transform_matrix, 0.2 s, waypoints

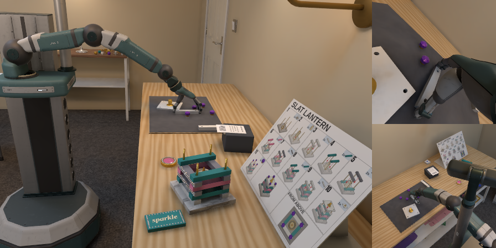R 95 769 19, 0 3 -100, 7 100 3, 96, tips 16 -21 118, 21 111 121, 4 110 124. Base. Camera 1479 491 545, -90 18 -39, 17 98 5
matrix: -0.998 0.069 -0.001 0.095 0.069 0.997 0.026 0.769 0.003 0.026 -1.000 0.019; gripper: 0.096; thumb: 0.016 -0.021 0.118; index: 0.021 0.111 0.121; middle: 0.004 0.110 0.124
base: 0.000 0.000 0.000

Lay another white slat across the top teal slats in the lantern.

matrix: -0.998 0.069 -0.002 0.095 0.069 0.997 0.021 0.769 0.003 0.021 -1.000 0.027; thumb: 0.014 -0.015 0.120; index: 0.021 0.104 0.124; middle: 0.004 0.102 0.125
